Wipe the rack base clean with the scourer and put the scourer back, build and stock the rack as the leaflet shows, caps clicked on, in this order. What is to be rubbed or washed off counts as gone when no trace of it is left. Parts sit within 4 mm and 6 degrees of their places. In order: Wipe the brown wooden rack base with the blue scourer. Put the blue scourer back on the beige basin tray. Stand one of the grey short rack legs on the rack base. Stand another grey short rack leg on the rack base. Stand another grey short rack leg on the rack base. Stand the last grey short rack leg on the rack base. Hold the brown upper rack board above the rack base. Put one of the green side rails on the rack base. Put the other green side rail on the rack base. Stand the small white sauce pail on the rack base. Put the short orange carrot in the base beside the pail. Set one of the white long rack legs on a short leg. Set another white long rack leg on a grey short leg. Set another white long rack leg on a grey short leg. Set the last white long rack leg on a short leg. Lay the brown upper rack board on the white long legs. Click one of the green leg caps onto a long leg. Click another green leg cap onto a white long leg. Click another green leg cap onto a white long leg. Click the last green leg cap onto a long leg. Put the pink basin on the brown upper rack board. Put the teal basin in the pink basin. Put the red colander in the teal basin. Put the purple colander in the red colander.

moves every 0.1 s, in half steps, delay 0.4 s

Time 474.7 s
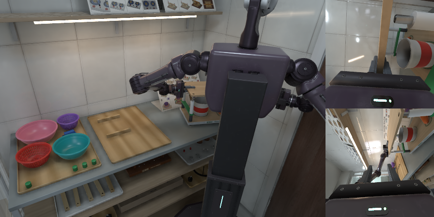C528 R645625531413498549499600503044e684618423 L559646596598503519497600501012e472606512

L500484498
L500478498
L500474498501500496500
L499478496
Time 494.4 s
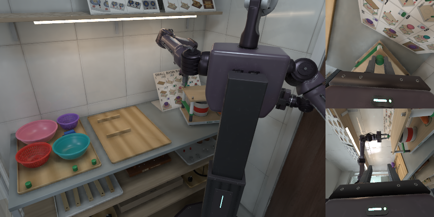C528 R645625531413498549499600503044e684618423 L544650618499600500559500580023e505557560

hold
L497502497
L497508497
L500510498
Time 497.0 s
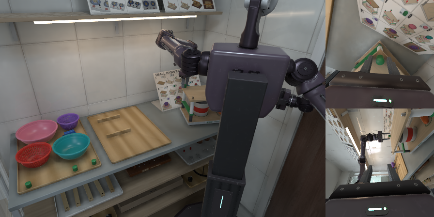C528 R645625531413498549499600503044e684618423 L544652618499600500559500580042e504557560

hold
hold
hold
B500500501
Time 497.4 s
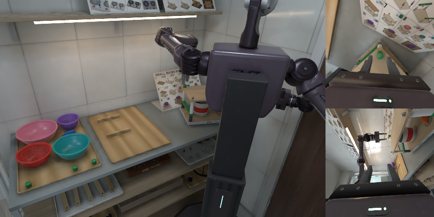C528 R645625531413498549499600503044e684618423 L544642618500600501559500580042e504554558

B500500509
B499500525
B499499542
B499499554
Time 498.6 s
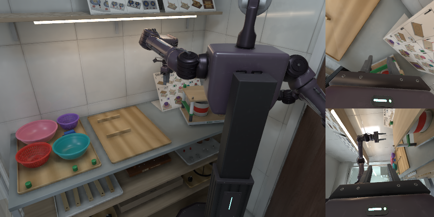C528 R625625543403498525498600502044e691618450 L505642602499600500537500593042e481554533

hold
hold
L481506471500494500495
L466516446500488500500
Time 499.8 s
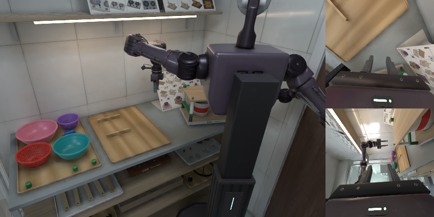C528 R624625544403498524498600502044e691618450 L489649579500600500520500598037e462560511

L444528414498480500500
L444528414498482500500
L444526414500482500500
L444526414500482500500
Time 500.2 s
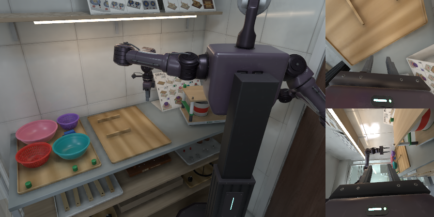C528 R624625544403498524498600502044e691618450 L476655561500600501506499600037e455567490

L444528414500482500500e506508417
L444528414500480500500e510494426
L442526414500480500500e515490427
L443526416500482500500
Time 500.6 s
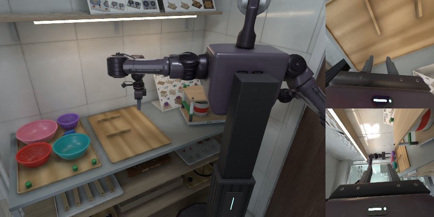C528 R624625544403498524498600502044e691618451 L464661542500600500491500600037e454574469

L444526414500482502500
L444526414500482502500
L444526414500480500500
L444528414500480500500e521502456
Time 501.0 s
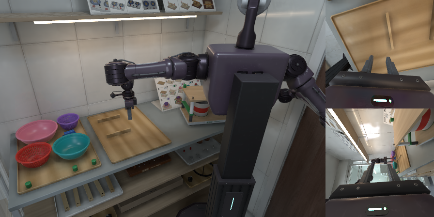C528 R624625544403498524498600502044e691618451 L451668523500600500476500597037e457572453

L445526416500482500500e519504463
L447526416500482500500e518500469
L444526414500482500500e517502474
L444528414500482500500
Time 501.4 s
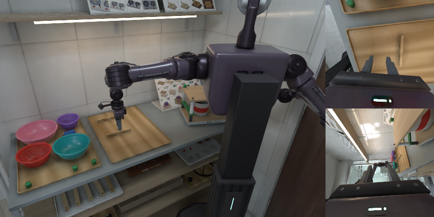C528 R624625544403498524498600502044e691618451 L439674504500600500462500593037e462571441

L444528414500480500500
L445524418500482502500
L454520432500486502500
L468514450500488500500
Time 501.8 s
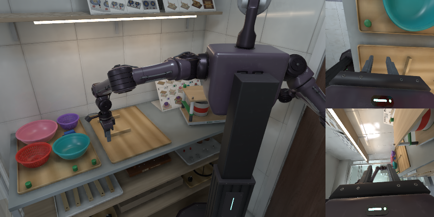C528 R624625544403498524498600502044e691618451 L426680485501600500450500587037e465572436

L484506473
hold
L502498500
hold
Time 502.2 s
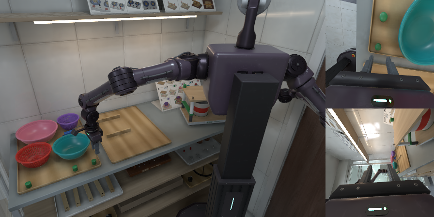C528 R624625544403498524498600502044e691618451 L415686469501600501439500580037e465573436

hold
hold
hold
L504498501
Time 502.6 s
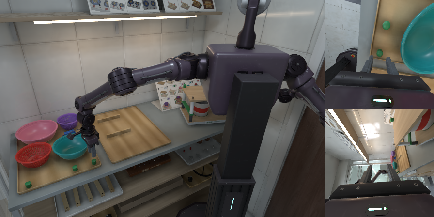C528 R624625544403498524498600502044e691618451 L414686467501600501438500579037e465573436

Le503508495
hold
hold
hold
L502520498498498502500
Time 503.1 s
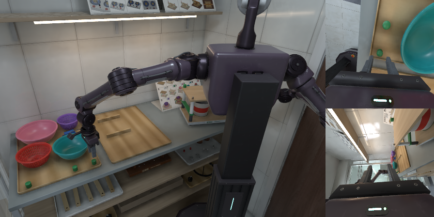C528 R624625544403498524498600502044e691618451 L414686467501600500438500579037e466573436

L502542498
L500550500
L502548500
L502538500
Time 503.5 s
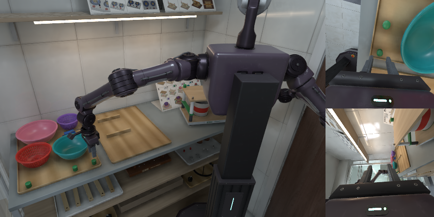C528 R624625544403498524498600502044e691618451 L414688467500600500438500578037e465575436

L502526500500500500463
L502514498
L502504500
hold
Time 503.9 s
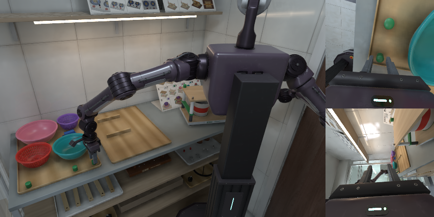C528 R624625544403498524498600502044e691618451 L414699467500600500437500578037e463580441

hold
hold
L504468499
L509440504
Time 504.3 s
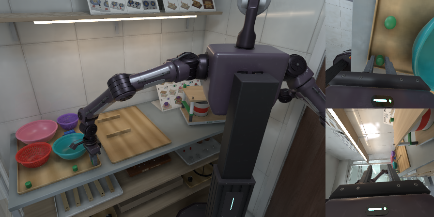C528 R624625544403498524498600502044e691618451 L414701467500600500437500578023e463581442

L533440519500504500500e517468466
L560452538500506500500e519480465
L577462553500508500500e520482469
L585466559500510500500e514488479
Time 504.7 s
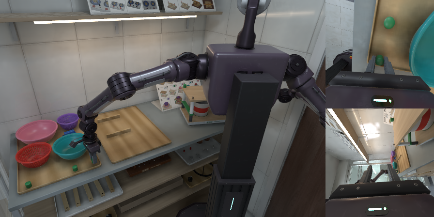C528 R624625544403498524498600502044e691618451 L414695467500600500437500578023e464577439

L587468561500510500500e509490486
L588468563500508498500e505496493
L587468561500508498500e500498498
L587468561500510500500e494500510
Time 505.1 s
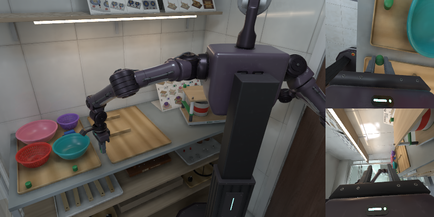C528 R624625544403498524498600502044e691618451 L429686478499600500442500582023e468573432

L587470559500510500500e489504517
L588468563502510500500e483500526
L589470562500510498500e475504534
L587468561500508498500e470502552
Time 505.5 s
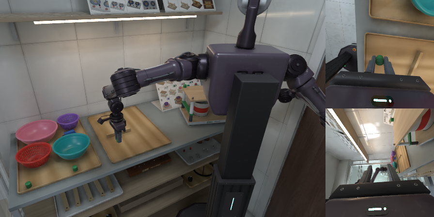C528 R624625544403498524498600502044e691618451 L448679492499600499448500586023e468572432

L585468561500508500500e463488565
L587468559500510500500
L587470561500510498500
L587468561500510498500
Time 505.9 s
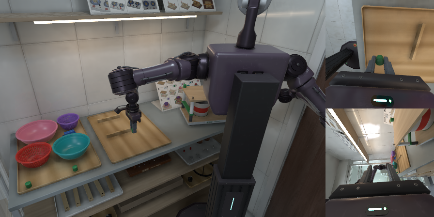C528 R624625544403498524498600502044e691618451 L467672507499600500454500589023e463573440

L587468559500510500500
L587468559500508500500
L587468561500508500500
L587468561500510500500
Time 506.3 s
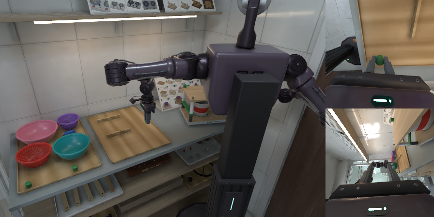C528 R624625544403498524498600502044e691618451 L486665520499600500461500592023e456571459

Re500502502 L587468561500510500500e522480628
L587468559500508498500e533472624
L587466559502508498500e549458618
L589468558502510500500e557446612
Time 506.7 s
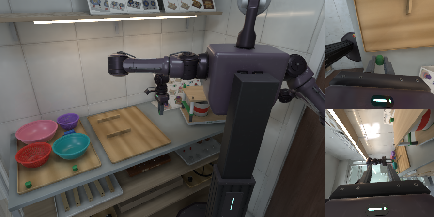C528 R624625544403498524498600502044e691618451 L505658534499600500468500595023e454570487

L587468561500510500500e572434605
L585468559500510500500e579438589
L585468559500510500500e580454577
L584468557500508498500e586456565
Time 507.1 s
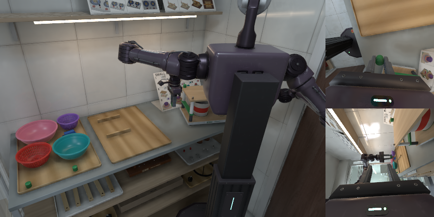C528 R624625544403498524498600502044e691617451 L524651548499600500474500597023e464561514

L578472555502508498500e581460552
L563480545502508500500e568476540
L539504528
L517524513
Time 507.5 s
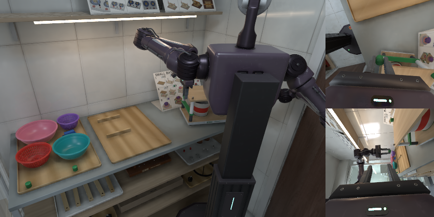C528 R625625544403498524498600502044e691618450 L543645562499600499481501598023e482549532

L502520502
hold
L497500497
hold
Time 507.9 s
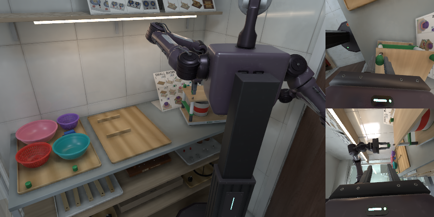C528 R625625544403498524498600502044e691618450 L554645570499600499485500599023e493547539

L500498498500502500500
hold
L498502498
L496506499
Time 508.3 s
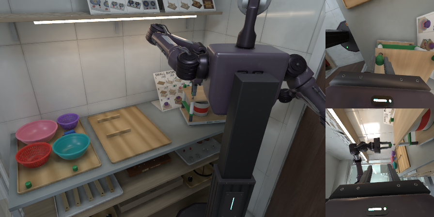C528 R625625544403498524498600502044e691618450 L553646569499600500484500599023e493548539

L496510499500500498500
L496510499
L498510498
L498510498
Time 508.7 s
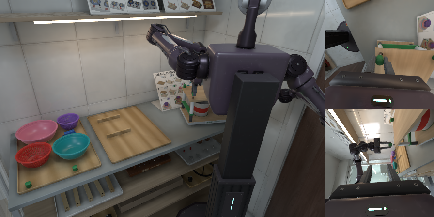C528 R625625544403498524498600502044e691618450 L553646570499600500485500599023e493548539

L499510496
L499510496
L500510498
L498506498
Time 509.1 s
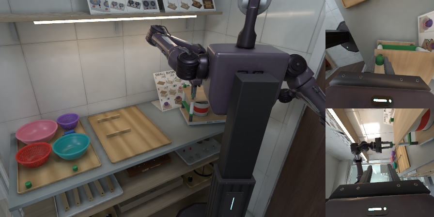C528 R625625544403498524498600502044e691618450 L553649570500600499485501599023e493550539

L497502497
hold
hold
hold
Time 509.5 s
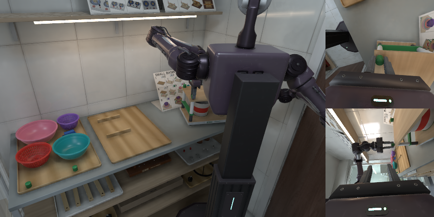C528 R625625544403498524498600502044e691618450 L553651570500600499485501599023e493551540

hold
hold
L497498497
hold
L497500497
L497500497
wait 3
L497504497
L497508497
L498512498
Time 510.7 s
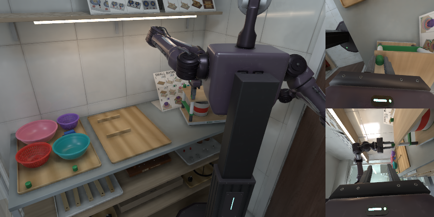C528 R625625544403498524498600502044e691618450 L553651570500600499485501599023e492551540

L498512498
L497516497
L497518497
hold
L497500497
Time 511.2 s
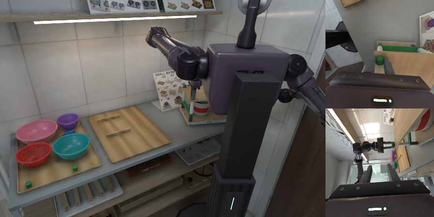C528 R625625544403498524498600502044e691618450 L553652570500600500485500599023e493552540

hold
hold
hold
hold
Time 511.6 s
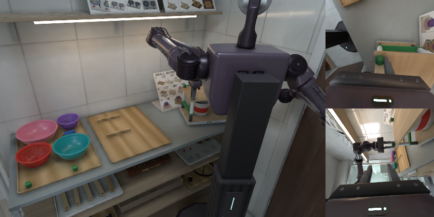C528 R625625544403498524498600502044e691618451 L553653570500600500485500599023e493552540

hold
L497498497500500500514
hold
hold
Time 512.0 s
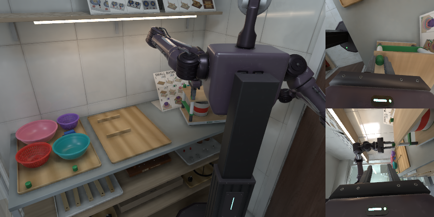C528 R625625544403498524498600502044e691618450 L553653570500600500485500599023e492552540

hold
hold
L500494498
L497472497
L495450495500500500505
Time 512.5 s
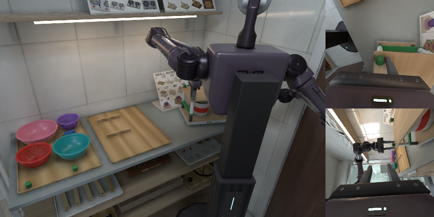C528 R625625544403498524498600502044e691618450 L553652570500600500485500599037e492552540

L482452485500504498500
L465472473498510498500
L444492459497516497500
L425506449497520497500e433504447
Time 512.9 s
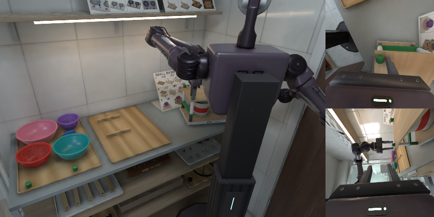C528 R625625544403498524498600502044e691618450 L552647569500600500485500599042e491549538

L415516441495522497500e429510438
L415520439495522495500e427520428
L414524437497524495500e429530419
L414524437497524497500e434534412
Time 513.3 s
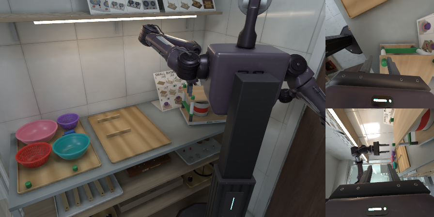C528 R625625544403498524498600502044e691618450 L541644561502600498496502600042e479548529

L414524437497524497500e445538408
L414522437495524495500
L416522436495524495500
L421522440497522497500
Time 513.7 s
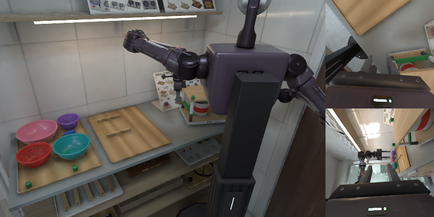C528 R625625544403498524498600502044e691618450 L522649548505600495514505599042e463555511

L438518452498518498500
L458512468498512498500
L468508476498510500500
Re502500502 L469506478498508500500e499508466
